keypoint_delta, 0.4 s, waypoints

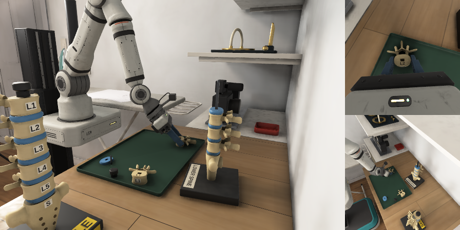R 33 320 773, 66 76 -2, -2 -1 -100, 45. Camera 1163, 0 28 96, 100 -1 0

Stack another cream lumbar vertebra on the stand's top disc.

R500500499500500497500501506
